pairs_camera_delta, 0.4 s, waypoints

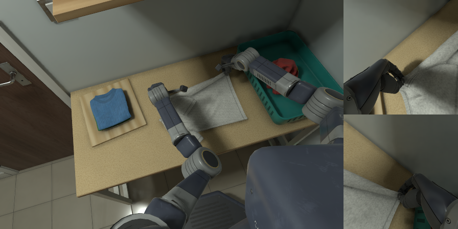R 262 -205 1026, 9 46 88, -26 -85 47, 0, tips 14 48 121, 17 59 126, 4 56 124, -12 51 122, -28 54 109. L -43 -74 1008, 9 46 89, 25 85 -46, 0, tips 16 -47 121, 18 -62 126, 4 -58 125, -12 -53 121, -28 -55 110. Base. Camera 1687, -9 -46 -88

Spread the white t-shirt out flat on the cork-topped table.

R: position x=+3 y=+15 z=-10 thumb thumb_x=+5 thumb_y=+23 thumb_z=-13 index index_x=+2 index_y=-22 index_z=-9 middle middle_x=+1 middle_y=-8 middle_z=-4 little little_x=+0 little_y=+0 little_z=+0 | L: position x=+0 y=-1 z=+2 thumb thumb_x=+3 thumb_y=-24 thumb_z=-14 index index_x=+2 index_y=+22 index_z=-9 middle middle_x=+1 middle_y=+11 middle_z=-5 ring ring_x=+0 ring_y=+0 ring_z=+0 little little_x=+0 little_y=+0 little_z=+0 | base forward=+0 left=+0 turn_left=+0.0
